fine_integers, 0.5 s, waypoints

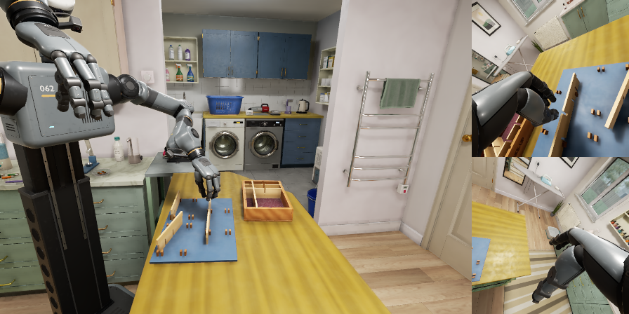R 516 -187 1318, 0 0 -100, 100 0 0, 96, tips 17 -13 122, 29 106 123, 6 107 125, -18 107 121. L 499 200 979, 6 0 -100, -98 21 -6, 14, tips 16 -31 124, 25 -62 125, 6 -62 124, -13 -40 66. Base. Camera 960 -423 1363, -46 84 -30, 87 49 2
51632,-18721,131821,-22197,-22211,15,9600,1685,-1272,12193,2906,10596,12349,560,10700,12461,-1797,10679,12108,49897,20008,97884,-19522,24069,-608,1449,1639,-3143,12351,2489,-6237,12494,560,-6247,12443,-1308,-3988,6626,0,0,0

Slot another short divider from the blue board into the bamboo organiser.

51578,-18758,131816,-22207,-22214,-2,9600,1682,-1267,12195,2905,10593,12350,560,10697,12462,-1797,10676,12109,37098,17285,97141,-26094,15835,-677,1445,1649,-3075,12265,2514,-6308,12497,560,-6174,12429,-1331,-3995,6605,-1,0,-5
